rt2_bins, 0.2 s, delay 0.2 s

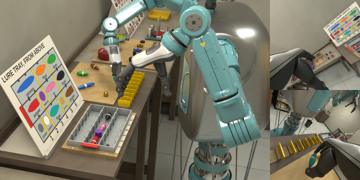R 406 -287 64, 0 2 -100, -22 98 2, 36, tips 15 12 124, 15 83 126, 6 44 64. L 308 475 389, 0 0 -100, -100 0 0, 96, tips 15 12 123, 21 -106 124, 4 -106 125. Base. Camera 352 1483 900, -2 -89 -45, -100 -1 5

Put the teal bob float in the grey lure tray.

0 126 164 128 129 127 117 199 128 128 128 128 128 128 128 128 128 128 128 128 128 128 128 0 128 128 128 128 128 128 128 128 128 128 128 128
